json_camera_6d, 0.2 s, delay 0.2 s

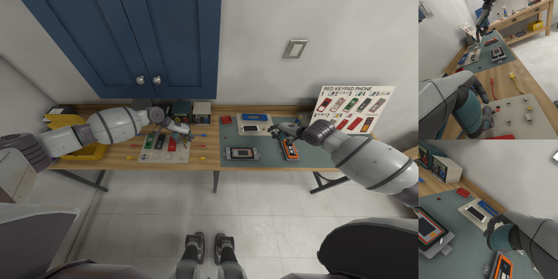R 389 8 794, 0 57 82, -15 -82 56, 0, tips 44 96 117, 40 136 149, 7 50 80. L -152 17 863, 4 67 74, -97 21 -14, 0, tips 24 -44 133, 27 -73 135, 9 -54 92. Base. Head 2 56. Camera 759, 0 -56 -83
{"right": {"position": [0.389, 0.008, 0.794], "rotation": [-0.989, 0.119, -0.084, -0.146, -0.815, 0.560], "gripper": 0.000, "thumb": [0.044, 0.096, 0.117], "index": [0.040, 0.136, 0.149], "middle": [0.007, 0.050, 0.080]}, "left": {"position": [-0.152, 0.017, 0.863], "rotation": [0.248, 0.713, -0.656, -0.968, 0.209, -0.139], "gripper": 0.000, "thumb": [0.024, -0.044, 0.133], "index": [0.027, -0.073, 0.135], "middle": [0.009, -0.054, 0.092]}, "base": [0.000, 0.000, 0.000], "head": [0.034, 0.977]}

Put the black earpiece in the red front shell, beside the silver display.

{"right": {"position": [0.389, 0.008, 0.794], "rotation": [-0.989, 0.119, -0.084, -0.146, -0.815, 0.560], "gripper": 0.000, "thumb": [0.044, 0.096, 0.117], "index": [0.040, 0.136, 0.149], "middle": [0.007, 0.050, 0.080]}, "left": {"position": [-0.153, 0.024, 0.870], "rotation": [0.280, 0.706, -0.651, -0.959, 0.235, -0.157], "gripper": 0.000, "thumb": [0.024, -0.043, 0.133], "index": [0.027, -0.074, 0.135], "middle": [0.009, -0.054, 0.093]}, "base": [0.000, 0.000, 0.000], "head": [0.032, 0.977]}
